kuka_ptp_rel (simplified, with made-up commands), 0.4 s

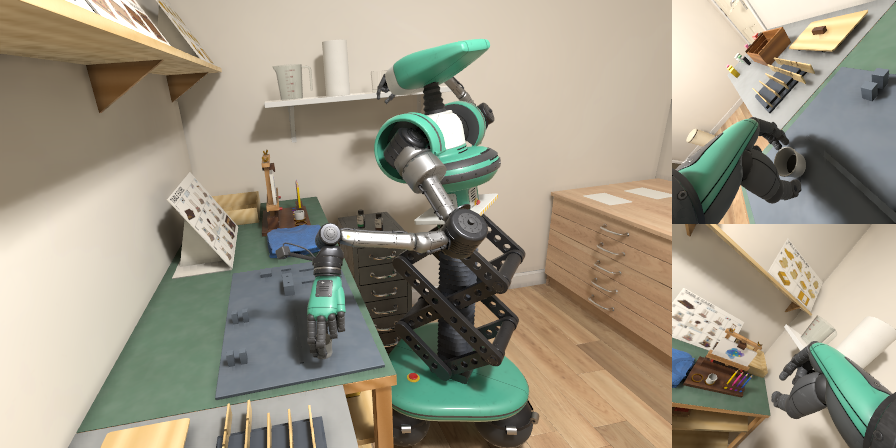R joints -10 86 78 136 104 -71 28, 363 -223 1244, 45 22 -86, 78 37 50, 9, tips 15 29 125, 15 64 126, 7 43 74, -10 40 66, -22 39 60. L joints -42 19 71 114 20 -90 71, 37 684 802, 0 0 -100, 48 -88 0, 55, tips 15 -12 125, 24 -82 125, 6 -82 126, -10 -40 66, -22 -39 59. Torso joints 211. Base. Camera -416 1211 1315, 56 -75 -34, -82 -57 -8

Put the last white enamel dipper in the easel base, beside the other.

L: PTP_REL {A1 0.05, A2 -0.06, A3 -0.14, A4 -0.10, A5 -0.11, A6 0.17, A7 0.03}
L: GRIP(45.1)
L: SET_thumb({thumb_x -0.1, thumb_y -5.7, thumb_z 0.0})
L: SET_index({index_x 0.1, index_y 4.5, index_z -0.2})
L: SET_middle({middle_x 0.0, middle_y 6.0, middle_z 0.0})
